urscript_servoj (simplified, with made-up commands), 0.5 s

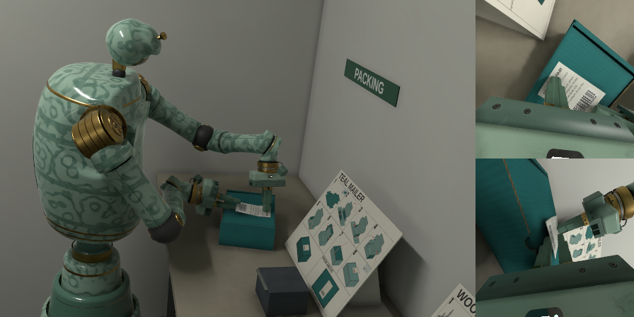R joints 42 -1 -93 93 -9 -110 35, 440 100 96, 98 8 -19, 19 -1 98, 13. L joints 59 21 -51 85 95 -114 11, 539 94 95, 7 -23 -97, -96 -29 0, 0. Torso joints 328. Base. Camera 359 -1589 869, 4 94 -34, 100 -1 10
right: servoj([0.7387, -0.0217, -1.6201, 1.6171, -0.1494, -1.9128, 0.6159])
right: rq_move(224)
left: servoj([1.0313, 0.3580, -0.8907, 1.4760, 1.6549, -1.9853, 0.1968])
left: rq_move(255)
set_torso([0.328])
set_base([0.000, 0.000, 0.0000])

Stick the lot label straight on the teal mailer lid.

right: servoj([0.6759, 0.0315, -1.6341, 1.7557, -0.1689, -1.9886, 0.5939])
right: rq_move(223)
left: servoj([1.0262, 0.3571, -0.8925, 1.4679, 1.6524, -1.9812, 0.1895])
